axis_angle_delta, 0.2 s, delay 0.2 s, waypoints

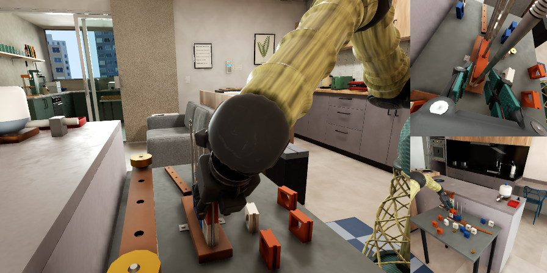R 913 -217 120, -24 -63 -74, -94 35 0, 38. Base. Camera 1145 106 350, -55 -80 -24, -82 57 -3

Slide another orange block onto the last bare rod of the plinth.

position: -0.2 5.0 2.0; rotation: -0.49 -0.60 0.63 0.1
base: 0.0 0.0 0.0
